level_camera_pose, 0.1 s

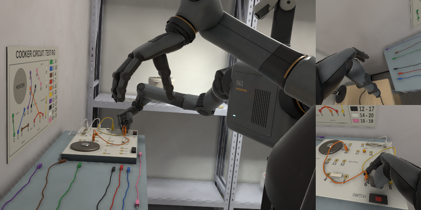R -137 413 1559, 8 83 -56, -97 18 13, 0, tips 7 39 121, 24 51 124, 6 45 63, -14 43 56. L -20 95 664, 0 100 0, 93 0 36, 96, tips 17 13 122, 29 -106 123, 6 -107 125, -18 -107 121. Base. Camera 468, 1 17 99, 100 -8 0
R466603640508583444403518513000t500500500i500500500m500500500r500500500 L495524416500600500593500536096t500500500i500500500m500500500r500500500 B500500500

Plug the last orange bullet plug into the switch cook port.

R466604640508582444403518513000t500499500i500501500
